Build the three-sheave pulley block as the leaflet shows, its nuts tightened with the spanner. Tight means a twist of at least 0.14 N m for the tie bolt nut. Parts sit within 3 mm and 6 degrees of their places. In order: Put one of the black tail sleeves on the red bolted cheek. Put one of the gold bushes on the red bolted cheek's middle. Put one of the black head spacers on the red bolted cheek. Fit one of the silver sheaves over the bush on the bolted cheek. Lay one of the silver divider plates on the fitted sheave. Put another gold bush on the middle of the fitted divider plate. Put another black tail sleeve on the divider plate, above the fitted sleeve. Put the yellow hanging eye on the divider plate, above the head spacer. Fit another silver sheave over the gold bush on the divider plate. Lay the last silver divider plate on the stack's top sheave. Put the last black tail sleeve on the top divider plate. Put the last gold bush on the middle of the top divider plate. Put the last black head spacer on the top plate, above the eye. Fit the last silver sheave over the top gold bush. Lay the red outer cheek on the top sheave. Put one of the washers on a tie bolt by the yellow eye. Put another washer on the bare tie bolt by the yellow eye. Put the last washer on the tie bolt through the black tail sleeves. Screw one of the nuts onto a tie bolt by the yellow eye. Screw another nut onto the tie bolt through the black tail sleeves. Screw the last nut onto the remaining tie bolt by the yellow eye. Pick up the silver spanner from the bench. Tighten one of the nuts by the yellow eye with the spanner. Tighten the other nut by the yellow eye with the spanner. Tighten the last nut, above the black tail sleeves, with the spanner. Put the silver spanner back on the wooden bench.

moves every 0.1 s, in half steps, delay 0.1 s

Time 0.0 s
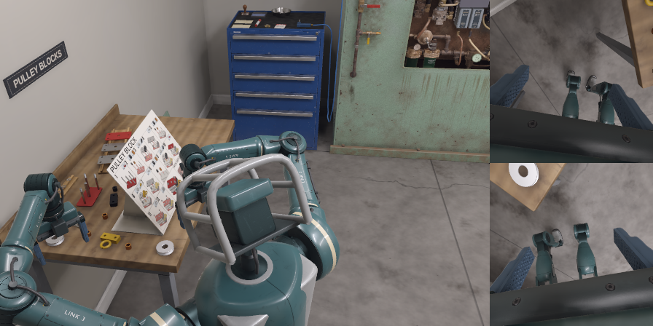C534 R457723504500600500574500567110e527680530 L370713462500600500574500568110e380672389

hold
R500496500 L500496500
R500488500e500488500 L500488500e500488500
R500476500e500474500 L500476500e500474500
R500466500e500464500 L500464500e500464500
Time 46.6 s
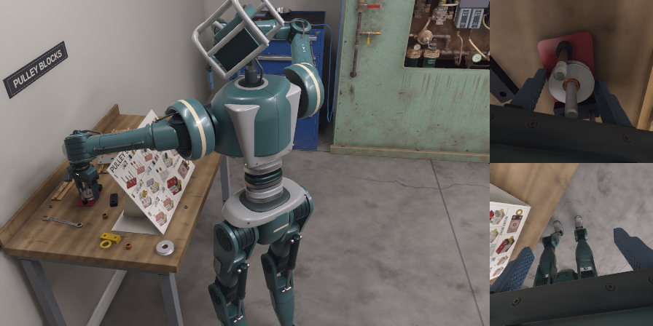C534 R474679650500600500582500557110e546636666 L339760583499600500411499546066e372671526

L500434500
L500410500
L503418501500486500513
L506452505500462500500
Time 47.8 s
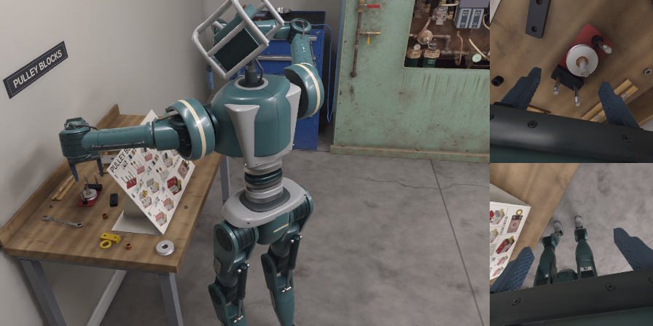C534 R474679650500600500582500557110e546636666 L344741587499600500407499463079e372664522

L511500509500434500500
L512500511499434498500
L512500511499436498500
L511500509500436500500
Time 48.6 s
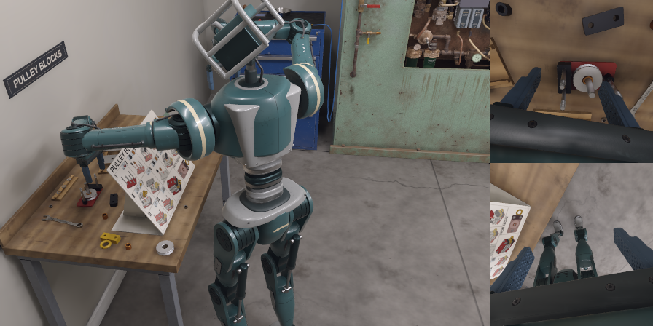C534 R474679650500600500582500557110e546636666 L348742591499600500478500403079e372664524

L508546506500456500500
L503552503500478500500
L500540500
L500518500
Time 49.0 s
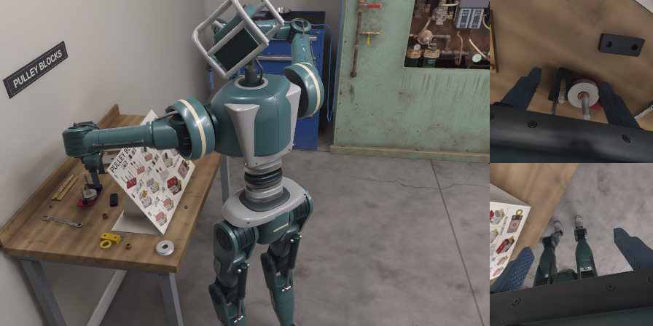C534 R474679650500600500582500557110e546636666 L350750592500600500510500400079e372667527

L500504500
hold
hold
B501499500
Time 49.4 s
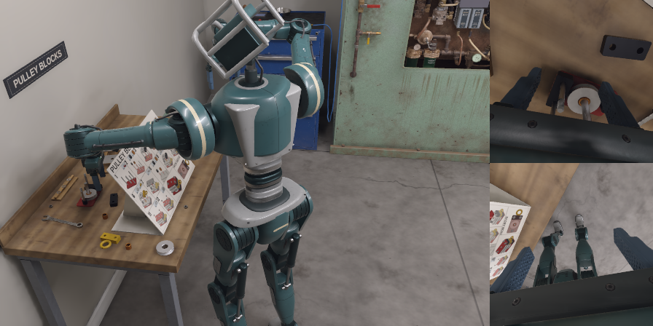C534 R474679650500600500582500557110e546636666 L350752592499600500510500400079e372668528

B506494500
B514487501
B521480501
B527474501
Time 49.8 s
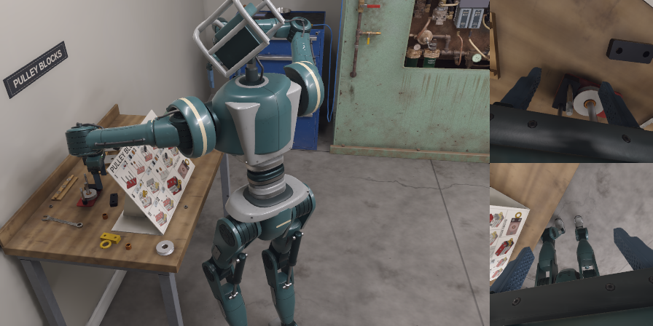C534 R475679655500600500582500557110e547635670 L350752597499600500510500400079e373668531

B532469501
B535467501
B536466501
B536466501
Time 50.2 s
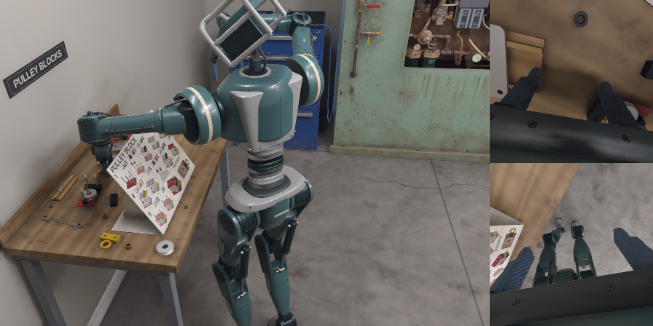C534 R477679674500600500582500557110e549635688 L353752616499600500510500400079e376668549

B534468502
B530471501
B525476501
B520481501
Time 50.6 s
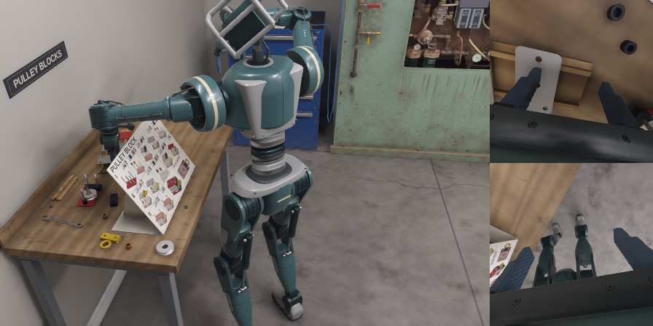C534 R480679692500600500582500557110e552636708 L356752633499600499510500401079e379668568

B513488501
B506495500
hold
hold
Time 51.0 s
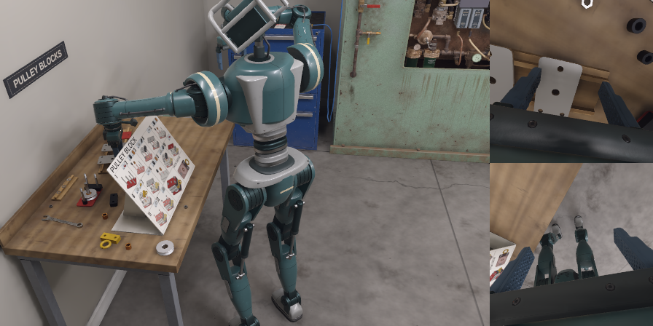C534 R481679700500600500582500557110e553636716 L357752641499600499510499401079e380668576

hold
hold
hold
hold
